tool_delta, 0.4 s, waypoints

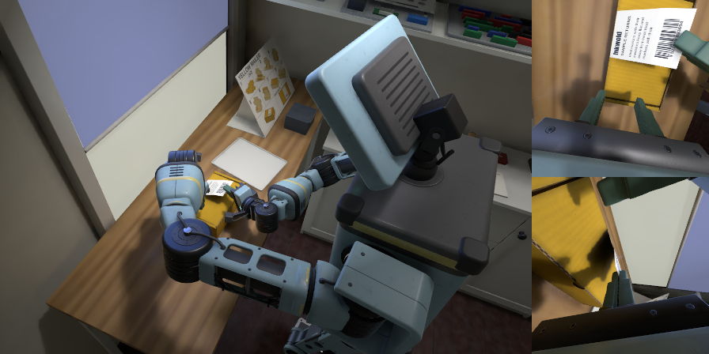R -56 867 716, -61 31 73, -30 -94 15, 0. L -160 862 653, 3 99 14, 90 3 -43, 50. Base. Camera 987, 6 74 67, 100 -8 0

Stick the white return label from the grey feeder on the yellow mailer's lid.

R501476502500500500499 L584508524500500498500 B500500500
